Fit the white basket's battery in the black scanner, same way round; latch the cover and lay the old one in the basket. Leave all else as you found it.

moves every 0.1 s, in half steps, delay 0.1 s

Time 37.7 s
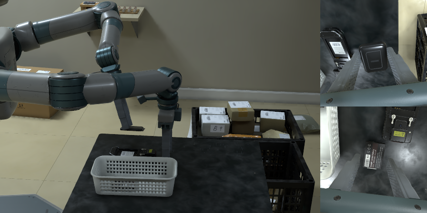C524 R508701606500600500513500599057e438626558 L473700652528592472512526596057e446618753

R431434432500486502500
R415462415500482502500 L498498500
R404484405499480502500e414508413
R401492402498480500500e405516411
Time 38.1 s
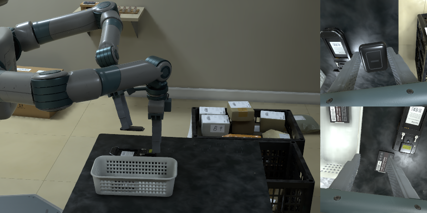C524 R498691595500600501505499600057e429622549 L473700652528592472512526596057e446618753

R402494404498482500500e405520417
R407494411500482500500e407520427
R421494426500486502500e421520442
R440496444500488502500
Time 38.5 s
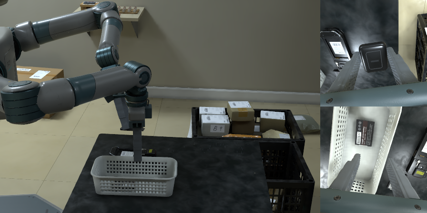C524 R483690580501600500495500600057e413625535 L473700652528592472512526596057e446618753

R461496466
hold
hold
hold
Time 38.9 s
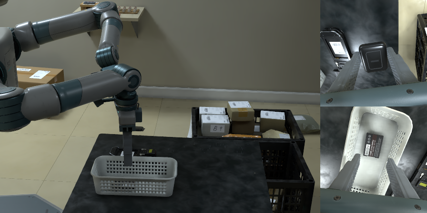C524 R477690574500600500491500600057e405627529 L473700652528592472512526596057e446618754

R498498500
hold
R498502500
R494520501
R489544498500504500500
R483578496500506500500
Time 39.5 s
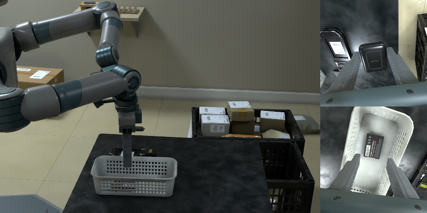C524 R477692574500600500491500600057e405627529 L473700652528592472512526596057e446618754

R480600494500508500500
R483600496
R487582499
R494550501
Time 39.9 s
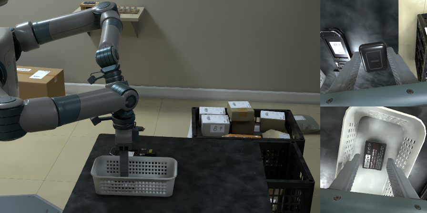C524 R475707573500600500494500600057e403633527 L473700652528592472512526596057e446618754

hold
R496508501
R496502501
hold
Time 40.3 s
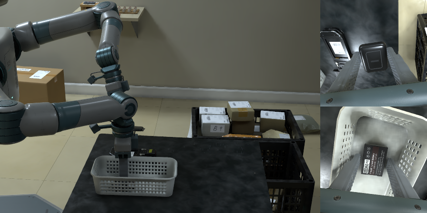C524 R474712573500600500495500600057e403635527 L473700652528592472512526596057e446618754

R499498502500500500484
hold
hold
hold
R498494500
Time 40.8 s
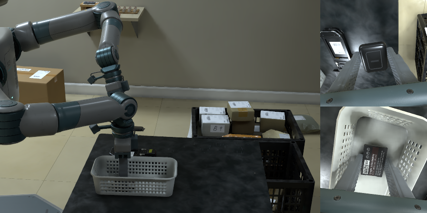C524 R474712573500600500495500600047e403635527 L473700652528592472512526596057e446618754

R498478500498500499490e503486503
R498456500
R499424502
R497398507500500500500
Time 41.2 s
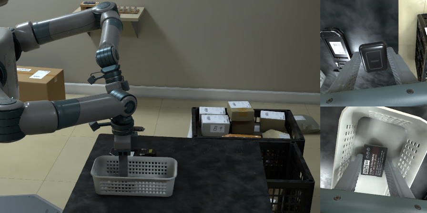C524 R474708573500600500495500600047e403634527 L473700652528592472512526596057e446618754

R497388523502502501500
R499392548503504503500
R496422581505508505500
R497456612506512507500e559462542
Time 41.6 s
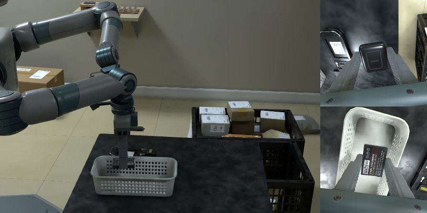C524 R474692577500600501496499600047e404629528 L473700652528592472512526596057e446618754

R497488628506514509500e569468550
R497510636508514508500e572476553
R496532632508514508500e572488555
R495548628508514506500
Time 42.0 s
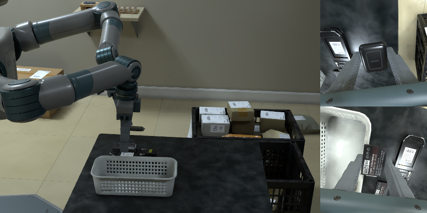C524 R474690597495600504504496600047e413623535 L473700652528592472512526596057e446618754

R495558620508512506500
R495560612508512506500
R497552593505510505500
R496538573505508503500
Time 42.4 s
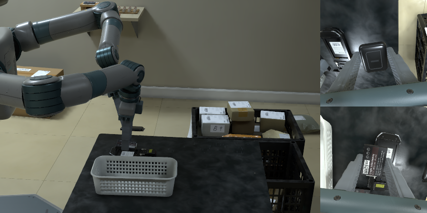C524 R474699615492599508511493599047e424624544 L473700652528592472512526596057e446618753

R496522544
R497510523502502501500
hold
hold
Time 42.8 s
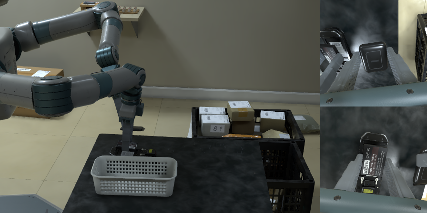C524 R474703622491599510513492599047e429626548 L473700652528592472512526596057e446618753

hold
hold
R499510502e502502501
R499522502502500500500e502508500
R499526502
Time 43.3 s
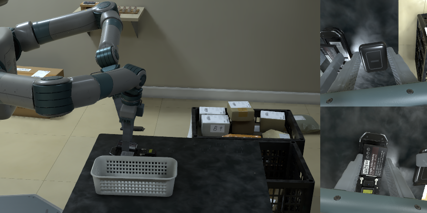C524 R474704622490599510513491599047e430626548 L473700652528592472512526596057e446618753

R499520502
R500510500
R501504498
R503500495
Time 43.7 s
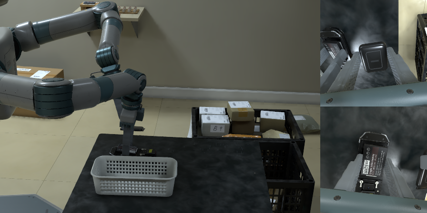C524 R474708622490599511513490599047e430627548 L473700652528592472512526596057e446618753

R503498495500500498500
R501500496494500493500
R500504498489500488500
R496506501484498485500
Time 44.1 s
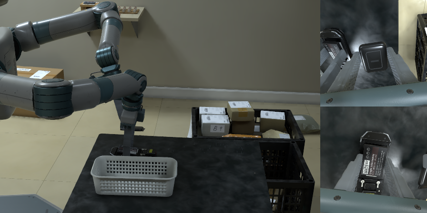C524 R475708622491599510513491599047e430627548 L473700652528592472512526596057e446618753

R497506503484498485500
R497506505487500489500
hold
R499502502
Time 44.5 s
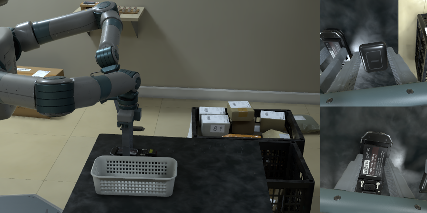C524 R475710622499600502512498599047e431626549 L473700652528592472512526596057e446618753

hold
hold
hold
R498500500500500500510
R498500500500500500509
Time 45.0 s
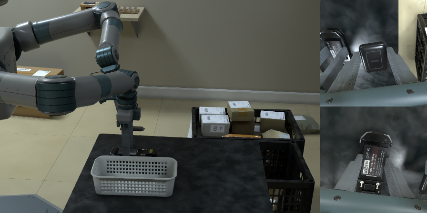C524 R475710622500600501513499599047e431626550 L473700652528592472512526596057e446618753

hold
hold
R499488502
R499470502
R504458501504514499500
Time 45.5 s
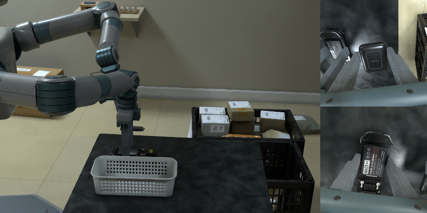C524 R475710622500600501513499599056e431626550 L473700652528592472512526596057e446618753

R516460498508538500500e490488492
R528472496515562501500e487494489
R538484495517578502500e489502488
R542492494519588504500e489508486 L496500493502500500500
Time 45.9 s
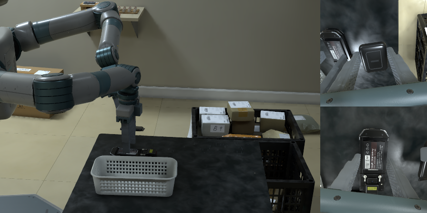C524 R477705621500600504528496596056e430624549 L473700652528592472512526596057e446618753

R544496494520592508500e491512488 L493498479505500497500
R544498494521592510482e491512488 L488500458511500493500
R544498494521592512500 L485500434516500488500
R544498494522592513500 L480502412519500485500e494480360
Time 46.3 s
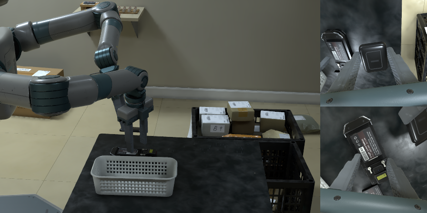C524 R484704620501599515570489571051e428625546 L473701649529592474512524596057e446617749

R544498494523592517500 L474502399523498484500e485478337
R542498494521590520500 L473502393525498482500e475482329
R540498495521584520500 L476502397525498482500e467492331
R534498496519572518500 L484508413521500485500e467504360
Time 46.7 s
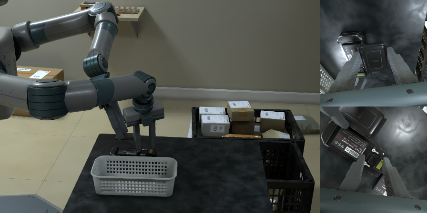C524 R491704619503597526596490527038e427627545 L469701634536592485513511599057e445613726

R528496498516558515500 L502512440e478514405
R518496500511540510500 L511512467507500494500
R511496502 L511508487
R504498501
